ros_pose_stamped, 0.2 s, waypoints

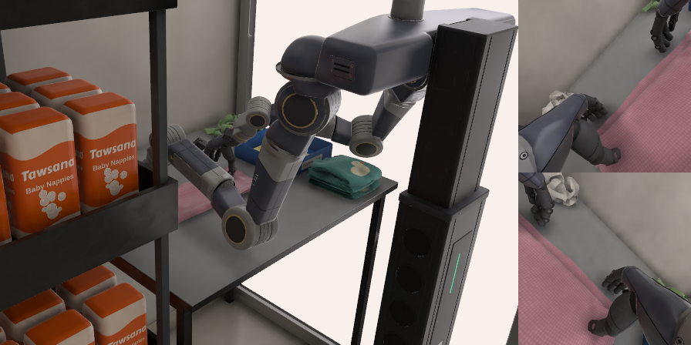R 571 -21 815, 1 0 -100, 98 20 1, 66, tips 17 4 124, 21 85 125, 4 85 125, -12 86 121, -28 88 109. L 566 209 815, 1 0 -100, -98 21 -1, 66, tips 16 -4 124, 21 -85 125, 4 -85 125, -13 -86 122, -28 -88 109. Base. Camera -556 1014 1560, 61 -66 -44, -71 -70 6
right_pose: {position: {x: 0.5705, y: -0.0207, z: 0.8153}, orientation: {x: 0.632, y: 0.775, z: 0.003, w: 0.005}}
right_gripper: {position: 0.0660}
right_thumb: {thumb_x: 0.0169, thumb_y: 0.0040, thumb_z: 0.1245}
right_index: {index_x: 0.0211, index_y: 0.0853, index_z: 0.1253}
right_middle: {middle_x: 0.0040, middle_y: 0.0848, middle_z: 0.1252}
right_ring: {ring_x: -0.0125, ring_y: 0.0858, ring_z: 0.1214}
right_little: {little_x: -0.0277, little_y: 0.0881, little_z: 0.1094}
left_pose: {position: {x: 0.5656, y: 0.2090, z: 0.8149}, orientation: {x: -0.629, y: 0.778, z: -0.004, w: 0.005}}
left_gripper: {position: 0.0663}
left_thumb: {thumb_x: 0.0162, thumb_y: -0.0037, thumb_z: 0.1239}
left_index: {index_x: 0.0210, index_y: -0.0847, index_z: 0.1254}
left_middle: {middle_x: 0.0040, middle_y: -0.0853, middle_z: 0.1253}
left_ring: {ring_x: -0.0129, ring_y: -0.0856, ring_z: 0.1217}
left_little: {little_x: -0.0279, little_y: -0.0881, little_z: 0.1093}
base: {forward: 0.0000, left: 0.0000, turn_left: 0.000}

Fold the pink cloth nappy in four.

right_pose: {position: {x: 0.5665, y: -0.0217, z: 0.8126}, orientation: {x: 0.631, y: 0.776, z: 0.003, w: 0.006}}
right_gripper: {position: 0.0773}
right_thumb: {thumb_x: 0.0144, thumb_y: -0.0040, thumb_z: 0.1234}
right_index: {index_x: 0.0211, index_y: 0.0898, index_z: 0.1253}
right_middle: {middle_x: 0.0040, middle_y: 0.0904, middle_z: 0.1252}
right_ring: {ring_x: -0.0125, ring_y: 0.0903, ring_z: 0.1214}
right_little: {little_x: -0.0272, little_y: 0.0910, little_z: 0.1084}
left_pose: {position: {x: 0.5614, y: 0.2109, z: 0.8122}, orientation: {x: -0.629, y: 0.778, z: -0.005, w: 0.006}}
left_gripper: {position: 0.0781}
left_thumb: {thumb_x: 0.0153, thumb_y: 0.0052, thumb_z: 0.1229}
left_index: {index_x: 0.0210, index_y: -0.0894, index_z: 0.1254}
left_middle: {middle_x: 0.0040, middle_y: -0.0899, middle_z: 0.1253}
left_ring: {ring_x: -0.0129, ring_y: -0.0905, ring_z: 0.1217}
left_little: {little_x: -0.0278, little_y: -0.0915, little_z: 0.1088}
